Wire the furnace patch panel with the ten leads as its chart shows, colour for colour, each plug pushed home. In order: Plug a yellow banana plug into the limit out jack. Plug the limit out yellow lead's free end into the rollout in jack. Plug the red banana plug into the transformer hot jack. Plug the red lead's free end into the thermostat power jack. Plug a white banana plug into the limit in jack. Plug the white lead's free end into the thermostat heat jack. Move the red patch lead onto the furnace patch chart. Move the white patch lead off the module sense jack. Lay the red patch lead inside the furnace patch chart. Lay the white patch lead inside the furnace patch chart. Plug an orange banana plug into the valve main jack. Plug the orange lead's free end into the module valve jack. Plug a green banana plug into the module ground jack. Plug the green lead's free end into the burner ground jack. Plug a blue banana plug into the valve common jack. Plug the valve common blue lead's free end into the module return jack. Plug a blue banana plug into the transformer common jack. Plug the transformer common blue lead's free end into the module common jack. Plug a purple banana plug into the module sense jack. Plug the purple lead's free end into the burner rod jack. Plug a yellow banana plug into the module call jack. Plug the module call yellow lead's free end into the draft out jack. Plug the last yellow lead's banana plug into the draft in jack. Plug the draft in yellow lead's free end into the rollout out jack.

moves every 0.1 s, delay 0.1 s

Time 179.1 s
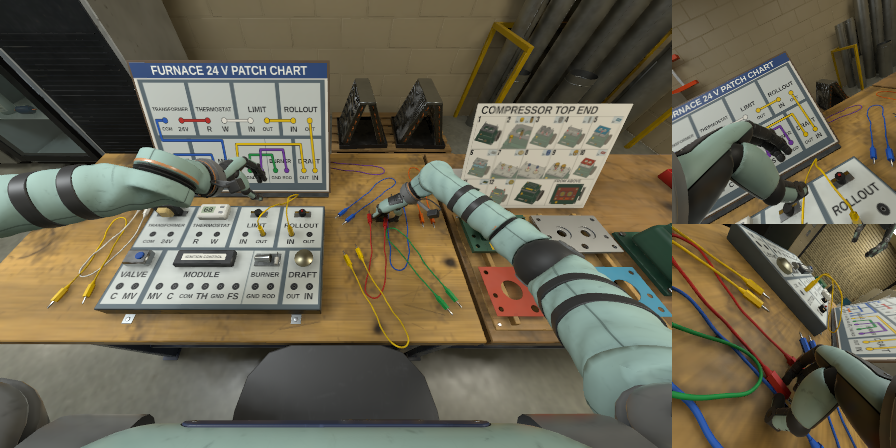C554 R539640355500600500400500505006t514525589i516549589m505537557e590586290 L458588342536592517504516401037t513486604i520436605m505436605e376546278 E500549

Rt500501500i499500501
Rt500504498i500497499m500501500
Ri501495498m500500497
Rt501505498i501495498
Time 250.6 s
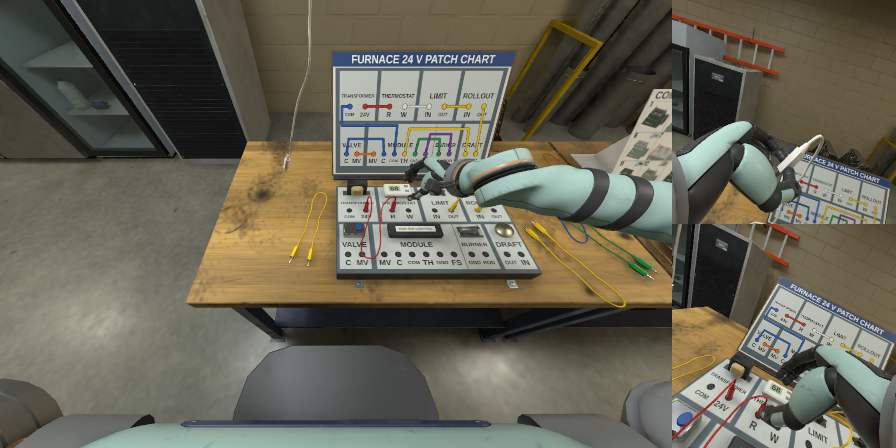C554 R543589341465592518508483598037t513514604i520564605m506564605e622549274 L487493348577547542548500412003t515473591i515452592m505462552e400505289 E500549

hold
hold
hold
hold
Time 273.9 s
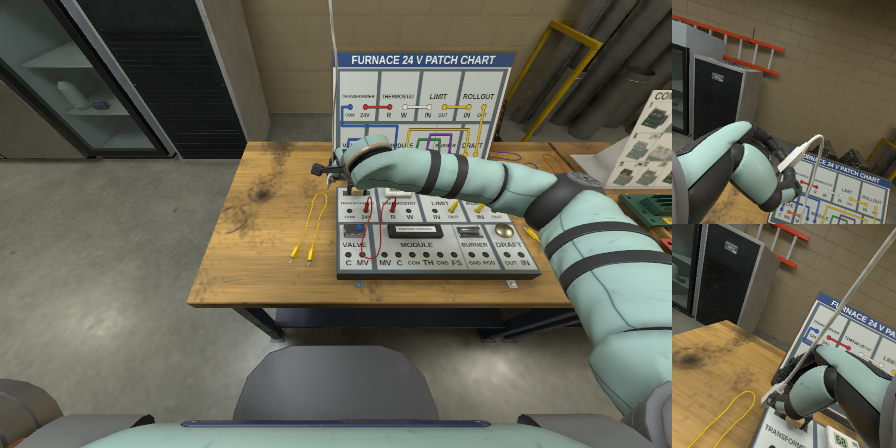C554 R499592355465592518508484598006t513529604i520549605m506546605e584561304 L487494348577547542548500412002t515473591i515453592m505462552e400505289 E500549

hold
hold
hold
hold
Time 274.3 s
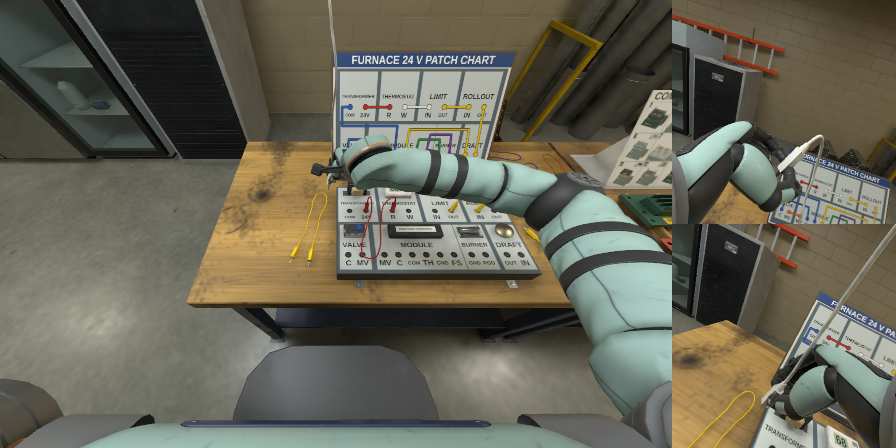C554 R499592355465592518508484598006t513529604i520548605m506546605e584561304 L487494348577547542548500412002t515473591i515453592m505462552e400505289 E500549

Rt501511497i499494498
Rm499494497 B501498500
Ri499493498 B506488500
R501499499t501512496 B512474500
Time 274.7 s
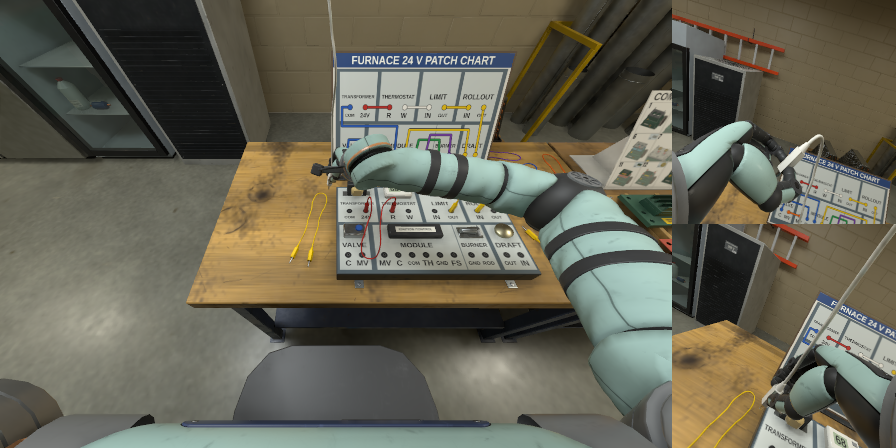C553 R499592355466592518508484598006t513529604i520548605m505546605e584561304 L487493348578547542548500412002t515473591i515453592m505462552e400505289 E500549

Rm499493497 B517463500
B520457499
B520457499
B517464499
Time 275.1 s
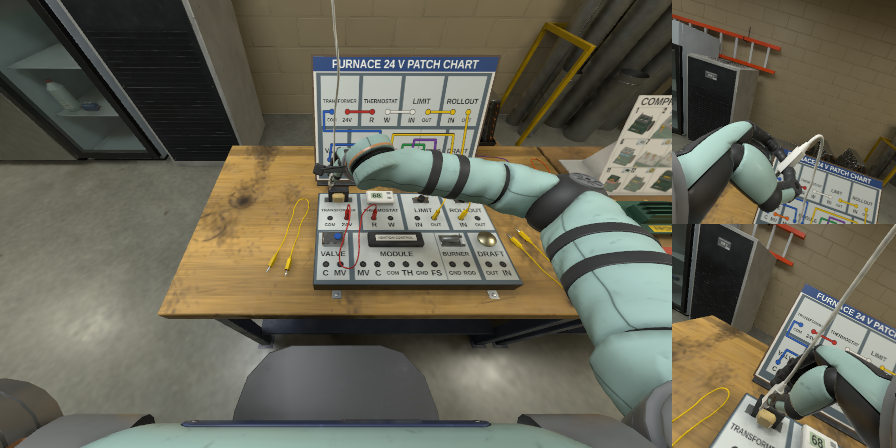C554 R499592355465592518508484598005t513529604i521547605m504546605e582561303 L488494348577547542548500412002t515473591i515453592m505462552e398505289 E500549

Rt502512496i498493497 B511477500
Rt502513496
Ri498492497
hold
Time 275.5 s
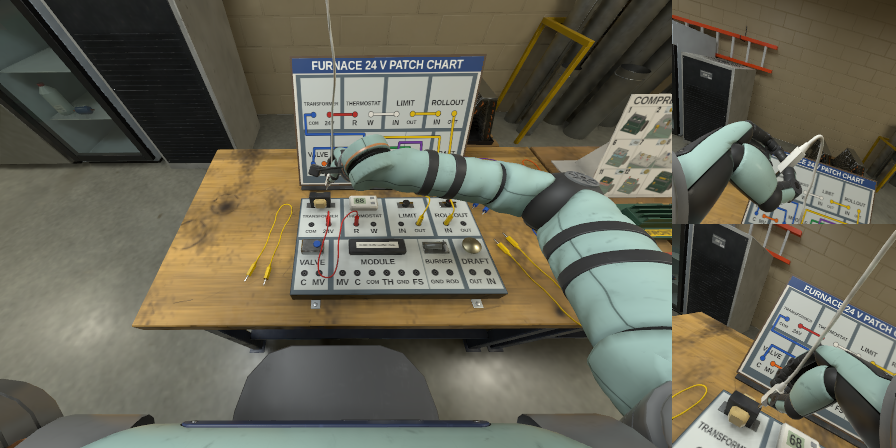C554 R497592354465592518508484598004t513530604i521547605m504544605e581561303 L485494347577547542548500412002t515473591i515453592m505462552e397505287 E500549

hold
hold
hold
hold
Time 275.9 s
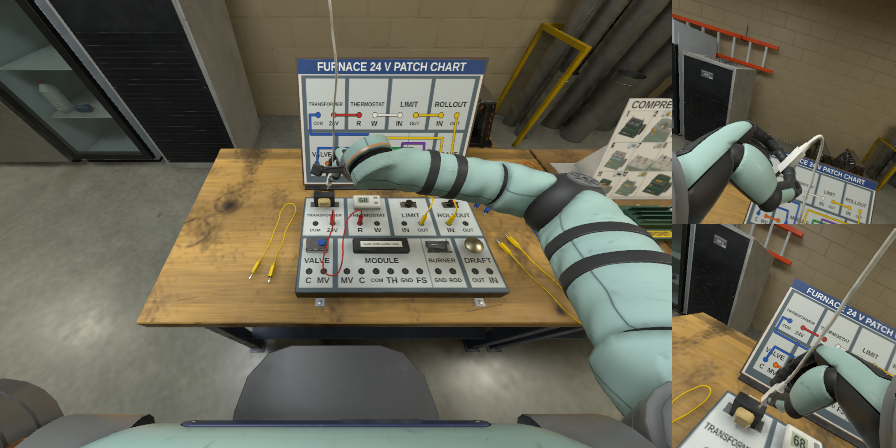C554 R499592355465592518508484598003t513530604i521548605m504544605e584561304 L487494348577547542548500412002t515473591i515453592m505462552e400505289 E500549

hold
hold
hold
hold
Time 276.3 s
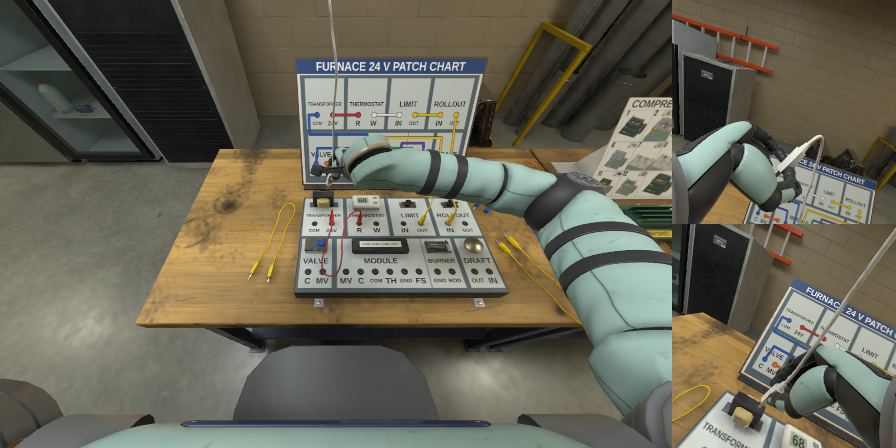C554 R499592355465592518508484598003t513530604i521548605m504544605e584561304 L487494348578547542548500412002t515473591i515453592m505462552e400505289 E500549

hold
hold
hold
Rt500512495i497491496
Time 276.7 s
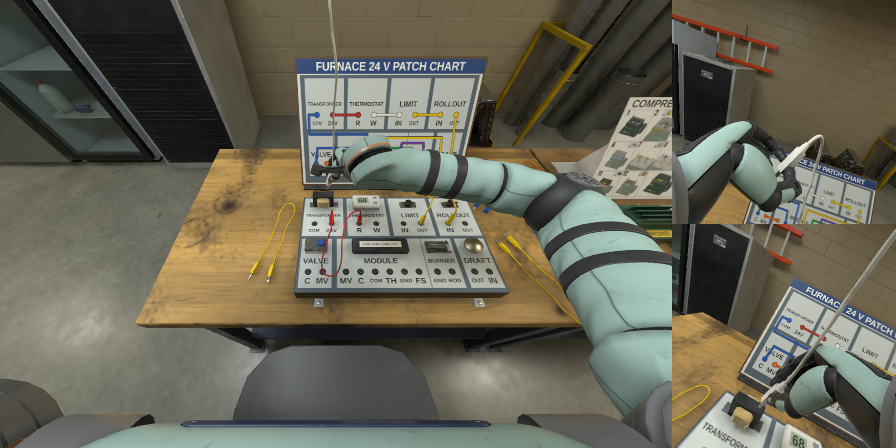C554 R498592355465592518508484598003t513530604i521548605m504544605e584561304 L487494348577547542548500412002t515473591i515453592m505462552e400505289 E500549

hold
hold
hold
hold
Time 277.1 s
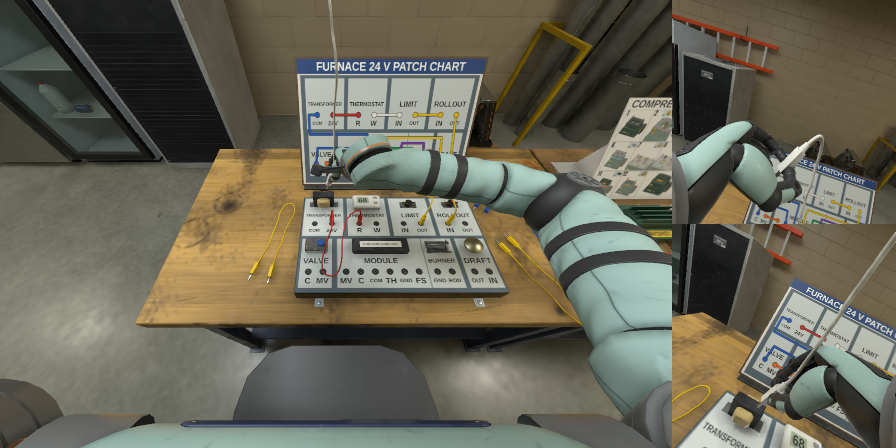C554 R499592355465592518508484598003t513530604i520547605m504544605e584561304 L487494348577547542548500412002t515473591i515453592m505462552e400505289 E500549

hold
Rt501513496i498491497
Rt501514495 L501499498
R505499498i498490496 L501504499
R512499497500500499500m501494497 L501511501
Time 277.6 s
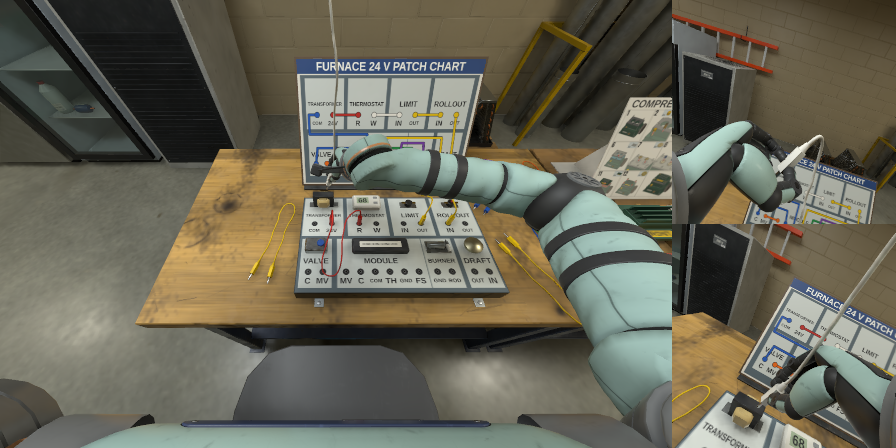C554 R499592355465592518508484598003t513530604i520548605m504544605e584561304 L487494348577547542548500412002t515473591i515453592m505462552e400505289 E500549

R522499495500499498500 L502521504
R530500493499499497500 L503531506
R538500492499499497500 L504540508
R543501491499499497500 L504545509
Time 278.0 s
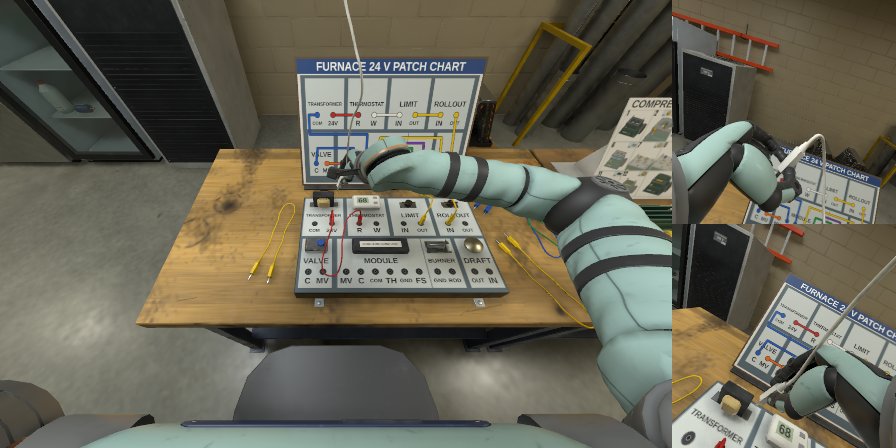C554 R508593353468593517507484598003t514530604i521547605m506544605e592561301 L487504350577547542548500412002t515473591i515453592m505462552e399510291 E500549

R544501491499499496500 L504547509
R544500491499499496500 L504548509
R544501490498499496500e532485475 L504547509
R544501490498499496500 L503547509
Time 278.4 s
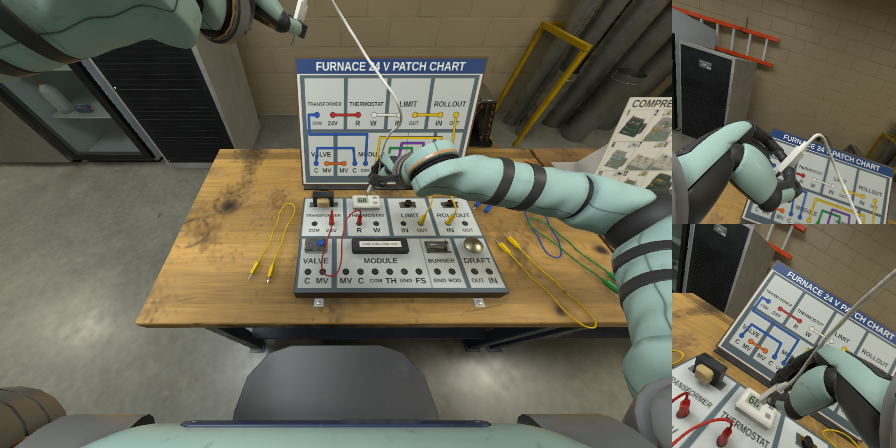C554 R527594349472595516505485599003t514530604i521547605m506544605e608557291 L489525355578547542548500412002t515473591i515453592m505462552e397521295 E500549

R543503491499499496500 L503548509
R541507492499499497500 L503548509t500492496e505542511
R535513493499500498500 L503547510e506555510
R528519494499500498500 L503547510e507562506
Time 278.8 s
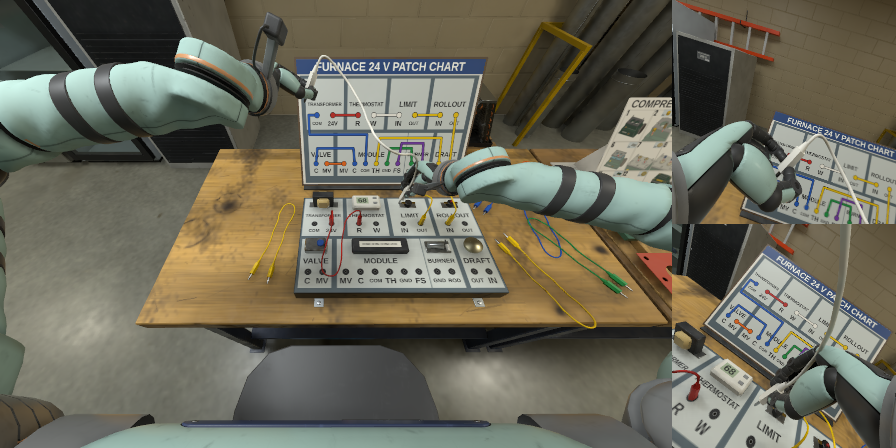C554 R546596345477596514502486599003t514530604i521547605m506544605e620552277 L491547360577547542548500412002t515473591i515453592m505462552e398536300 E500549

R518523496 L503548510e510564501
R510525497 L502547509e512562496
R504524498 L501542508e512555492
R500520499 L502536507e512546490
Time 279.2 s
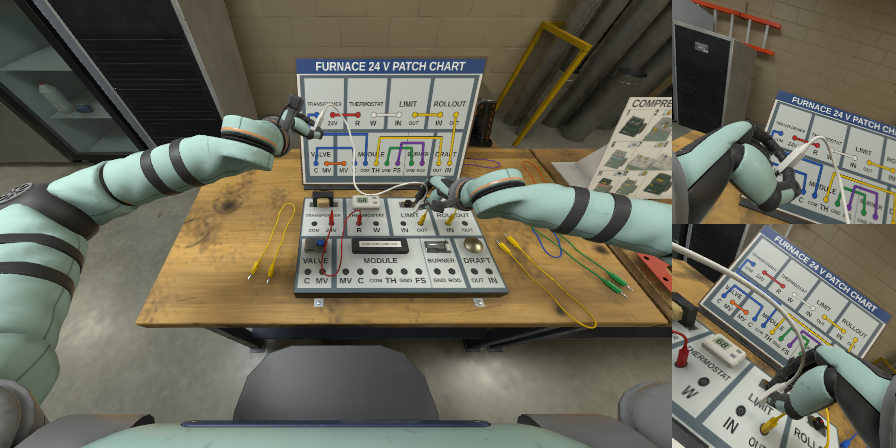C554 R555606343478597513502487599003t514530604i521547605m506544605e624554270 L492569364577547542548500412002t514473591i515453592m505462552e401563300 E500549

R499513499 L501525504e510532492
R499508498 L500514501e507519494
R499503498 L500506500e504509497
Le502502500
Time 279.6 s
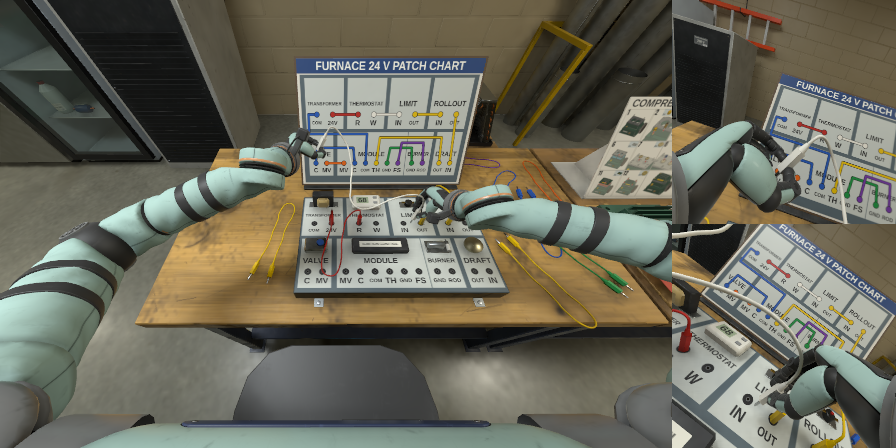C554 R556614343479597513502487599003t514530604i521547605m506544605e623558270 L493581367577547542548500412002t514473591i515453592m505462552e405578296 E500549

L499499499500499500500
hold
hold
hold
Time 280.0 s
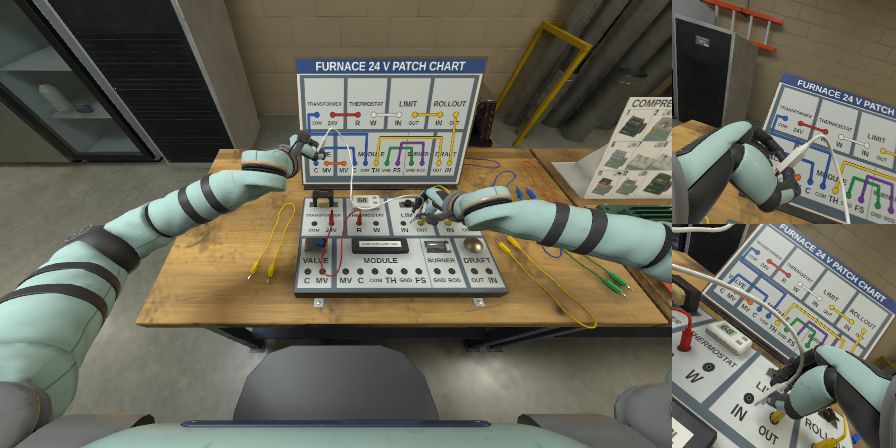C554 R555614343479597513502487599003t514530604i521547605m506544605e623559270 L493582367577547543549500413002t514473591i515453592m505462552e406579296 E500549

R493499499502501495500
R487501500504502489500
R484501500504502487500
R485501500504502488500
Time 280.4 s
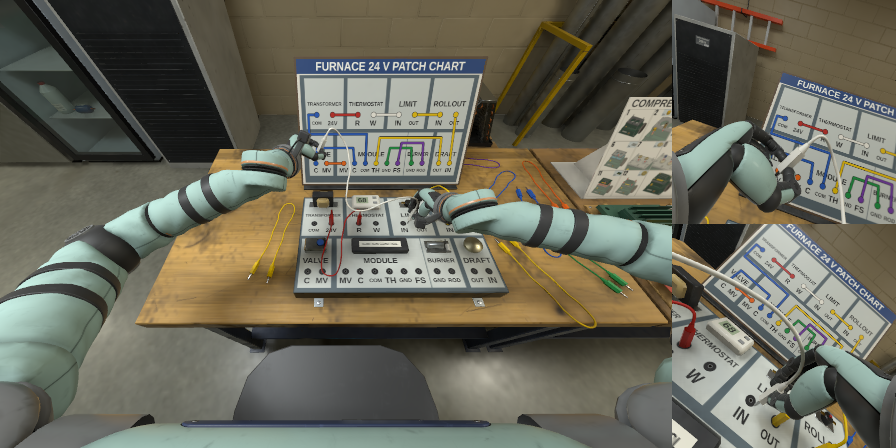C554 R552615343489598516502484599003t514530604i521547605m506544605e621561274 L493582367577547543549500413002t514473591i515453592m505462552e406579296 E500549

R492503502503501493500
R499505504
R502506504
R503505504
